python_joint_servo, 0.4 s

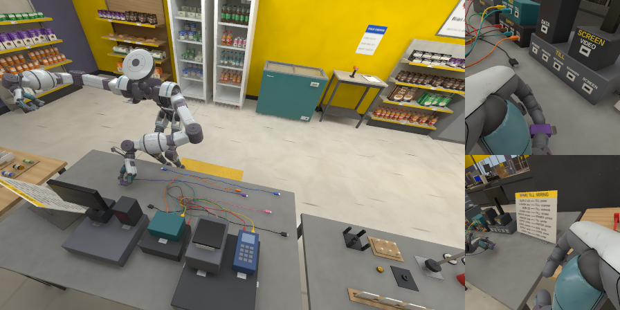R joints 115 97 -66 91 145 -77 -3, 564 -558 307, -21 73 -65, 96 27 0, 10, tips 24 36 133, 26 80 135, 9 54 92. L joints 116 45 -94 112 26 -87 154, 845 162 35, 60 -29 -74, -42 -91 2, 3, tips 23 -40 133, 28 -72 136, 9 -56 79. Torso joints 291. Base. Camera 1447 923 1013, -74 -8 -67, -19 98 9
right.servo_j([1.999, 1.688, -1.155, 1.591, 2.529, -1.349, -0.056])
right.gripper.move(0.010)
right.move_thumb(0.024, 0.036, 0.133)
right.move_index(0.026, 0.080, 0.135)
right.move_middle(0.009, 0.054, 0.092)
left.servo_j([2.018, 0.779, -1.643, 1.961, 0.455, -1.516, 2.694])
left.gripper.move(0.003)
left.move_thumb(0.023, -0.040, 0.133)
left.move_index(0.028, -0.072, 0.136)
left.move_middle(0.009, -0.056, 0.079)
torso.move(0.291)
base.move(0.000, 0.000, 0.000)

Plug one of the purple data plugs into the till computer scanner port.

right.servo_j([1.999, 1.688, -1.156, 1.592, 2.530, -1.348, -0.056])
right.move_index(0.026, 0.081, 0.135)
left.servo_j([2.027, 0.637, -1.614, 1.716, 0.547, -1.714, 2.779])
left.gripper.move(0.000)
left.move_thumb(0.028, -0.065, 0.120)
left.move_index(0.031, -0.049, 0.120)
left.move_middle(0.009, -0.055, 0.080)
